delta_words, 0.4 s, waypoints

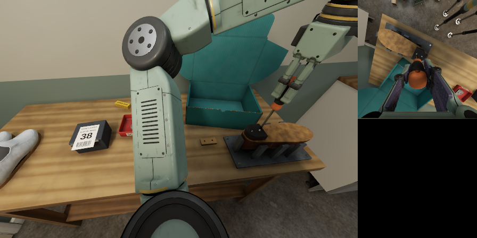R 286 192 287, 2 100 3, -86 4 -51, 31. Base. Head -4 46. Camera 498, 0 72 69, 100 0 0

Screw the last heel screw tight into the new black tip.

R right 2 up 1 near 3 tipnear 2 ccw 54 tipright 1 close 9 B500500500 E499499
